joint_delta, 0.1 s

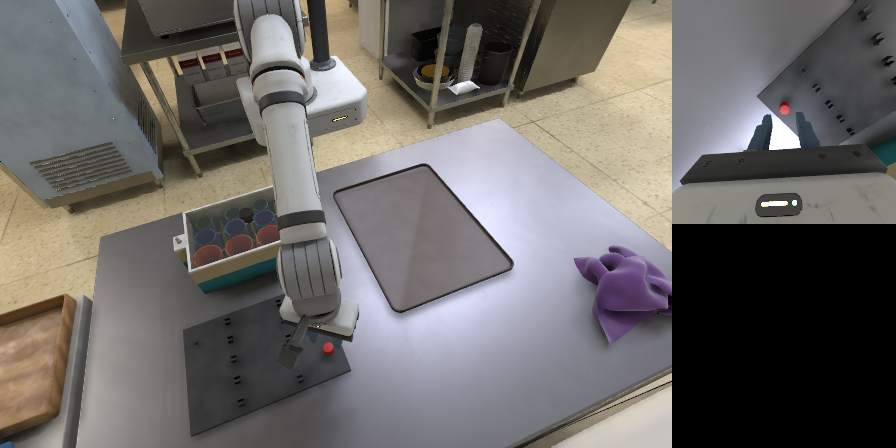R joints 11 62 59 0 58 26, 753 -136 71, 0 0 -100, -60 -80 0, 34. Torso joints 493. Base. Camera 990 -162 649, -62 17 -76, 35 93 -7

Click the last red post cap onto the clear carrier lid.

R500510498500491500500 B500500500
